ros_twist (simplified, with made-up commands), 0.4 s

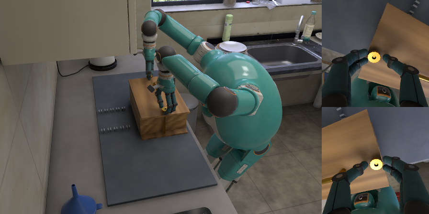R 401 -147 155, 0 1 -100, -24 -97 -1, 33, tips 0 -26 145, 12 25 146, -12 25 147. L 398 149 156, 0 0 -100, 35 -94 -1, 33, tips 0 26 145, 12 -25 147, -12 -25 147. Base. Camera 658 1084 828, -21 -80 -57, -97 24 2

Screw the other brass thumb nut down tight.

right_twist: {linear: {x: -0.006, y: 0.000, z: 0.001}, angular: {x: 0.00, y: -0.02, z: 2.05}}
right_gripper: {position: 0.033}
right_thumb: {thumb_x: 0.000, thumb_y: 0.000, thumb_z: 0.000}
right_index: {index_x: 0.000, index_y: 0.000, index_z: 0.000}
right_middle: {middle_x: 0.000, middle_y: 0.000, middle_z: 0.000}
left_twist: {linear: {x: 0.004, y: 0.003, z: 0.001}, angular: {x: 0.01, y: -0.01, z: 2.03}}
left_gripper: {position: 0.034}
left_thumb: {thumb_x: 0.000, thumb_y: 0.000, thumb_z: 0.000}
left_index: {index_x: 0.000, index_y: 0.000, index_z: 0.000}
left_middle: {middle_x: 0.000, middle_y: 0.000, middle_z: 0.000}
cmd_vel: {linear: {x: 0.000, y: 0.000}, angular: {z: 0.000}}
